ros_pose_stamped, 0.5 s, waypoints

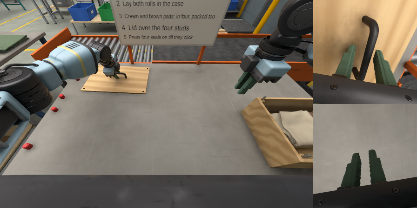R 472 -291 204, -1 0 -100, -100 2 1, 15. L 764 245 35, 41 -2 -91, 91 -6 41, 32. Base. Head 0 53. Camera 196 0 479, 60 0 -80, 0 -100 0
right_pose: {position: {x: 0.4721, y: -0.2911, z: 0.2039}, orientation: {x: 0.701, y: -0.714, z: -0.004, w: 0.005}}
right_gripper: {position: 0.0152}
left_pose: {position: {x: 0.7639, y: 0.2447, z: 0.0351}, orientation: {x: 0.714, y: 0.668, z: 0.143, w: 0.151}}
left_gripper: {position: 0.0318}
base: {forward: 0.0000, left: 0.0000, turn_left: 0.000}
head: {pan: 0.001, tilt: 0.925}

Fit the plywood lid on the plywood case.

right_pose: {position: {x: 0.4722, y: -0.2909, z: 0.2041}, orientation: {x: 0.700, y: -0.714, z: -0.004, w: 0.005}}
left_pose: {position: {x: 0.7640, y: 0.2449, z: 0.0354}, orientation: {x: 0.713, y: 0.668, z: 0.146, w: 0.154}}
left_gripper: {position: 0.0218}
base: {forward: 0.0000, left: -0.0002, turn_left: 0.000}
